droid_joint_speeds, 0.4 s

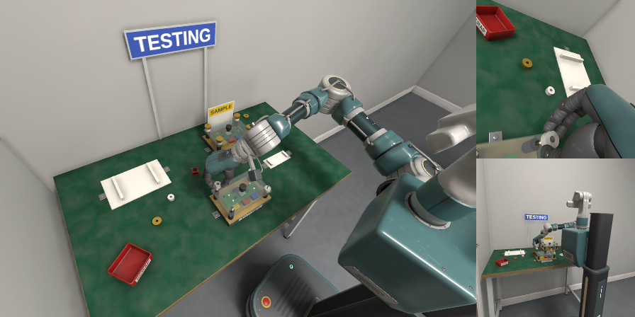R joints 99 20 -94 109 68 -63 54, 477 138 893, 0 -1 -100, 73 68 0, 13, tips 15 31 124, 24 58 125, 6 60 126, -10 43 56, -22 42 51. Torso joints 553. Base. Camera 212 425 1460, 39 -54 -75, -73 -68 12

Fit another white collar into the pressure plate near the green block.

[-0.01, 0.00, -0.04, 0.00, -0.05, 0.04, 0.03, 1.00, 0.000, 0.000, 0.000, 0.000, 0.000, 0.000, 0.001, -0.001, -0.002, 0.000, 0.000, 0.000, 0.000, 0.000, 0.000, 0.001, 0.000, 0.000, 0.000]
